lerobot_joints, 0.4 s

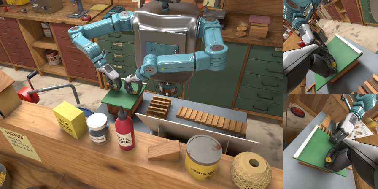R joints 82 59 -74 117 94 -60 -18, 436 -166 119, 0 -1 -100, 30 95 -1, 18, tips 14 30 124, 24 63 125, 6 63 125. L joints 100 20 -96 96 104 -50 -21, 439 -48 118, 0 1 -100, 4 100 1, 18, tips 16 -31 124, 24 -64 125, 6 -63 124. Torso joints 294. Base. Camera 1220 353 835, -69 -32 -64, -37 93 -6
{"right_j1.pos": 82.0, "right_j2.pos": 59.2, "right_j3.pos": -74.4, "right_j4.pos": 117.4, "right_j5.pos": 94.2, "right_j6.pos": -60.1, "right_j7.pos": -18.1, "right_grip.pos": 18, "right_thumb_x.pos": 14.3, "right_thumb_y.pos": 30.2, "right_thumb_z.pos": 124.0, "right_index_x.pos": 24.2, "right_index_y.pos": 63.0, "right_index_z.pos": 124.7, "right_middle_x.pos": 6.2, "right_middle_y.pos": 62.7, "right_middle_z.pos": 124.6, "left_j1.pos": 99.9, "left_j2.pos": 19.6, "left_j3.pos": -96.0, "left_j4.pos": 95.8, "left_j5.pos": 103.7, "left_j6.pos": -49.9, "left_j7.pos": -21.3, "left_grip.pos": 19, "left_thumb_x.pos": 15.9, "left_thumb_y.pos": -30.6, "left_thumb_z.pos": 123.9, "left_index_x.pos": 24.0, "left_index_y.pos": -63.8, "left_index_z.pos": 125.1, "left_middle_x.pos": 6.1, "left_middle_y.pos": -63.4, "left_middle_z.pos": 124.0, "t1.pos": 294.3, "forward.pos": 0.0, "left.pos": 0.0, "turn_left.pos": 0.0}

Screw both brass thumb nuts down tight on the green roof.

{"right_j1.pos": 76.3, "right_j2.pos": 58.3, "right_j3.pos": -70.0, "right_j4.pos": 133.6, "right_j5.pos": 56.5, "right_j6.pos": -72.3, "right_j7.pos": 46.7, "right_grip.pos": 3, "right_thumb_x.pos": 16.1, "right_thumb_y.pos": 40.3, "right_thumb_z.pos": 121.3, "right_index_x.pos": 23.3, "right_index_y.pos": 59.0, "right_index_z.pos": 123.6, "right_middle_x.pos": 6.0, "right_middle_y.pos": 58.6, "right_middle_z.pos": 122.7, "left_j1.pos": 94.2, "left_j2.pos": 6.3, "left_j3.pos": -88.0, "left_j4.pos": 69.1, "left_j5.pos": 121.7, "left_j6.pos": -80.9, "left_j7.pos": -77.3, "left_grip.pos": 3, "left_thumb_x.pos": 15.8, "left_thumb_y.pos": -40.6, "left_thumb_z.pos": 121.3, "left_index_x.pos": 23.0, "left_index_y.pos": -59.9, "left_index_z.pos": 124.0, "left_middle_x.pos": 6.1, "left_middle_y.pos": -61.4, "left_middle_z.pos": 123.7, "t1.pos": 294.2, "forward.pos": 0.1, "left.pos": 0.0, "turn_left.pos": 0.0}
